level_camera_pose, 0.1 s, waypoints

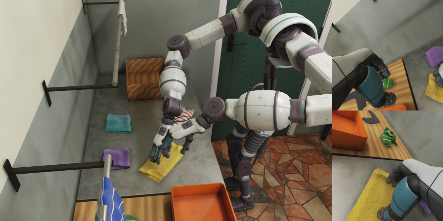R -25 1056 1024, 0 100 1, -59 0 -81, 76, tips 21 10 153, 30 106 154, 6 106 155. L 31 842 838, -20 98 -7, 94 21 28, 50, tips 21 -23 153, 30 -93 155, 6 -93 155. Base. Camera 1913, 0 60 80, 100 1 0
R494764506500600501441500419076t500500500i500500500m500500500 L508710459480598493594521528050t500500500i500500500m500500500 B500500500

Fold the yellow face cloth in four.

R493770505499600500441500419076 L508710460480598493594521528051t500501500i500499500m500500499
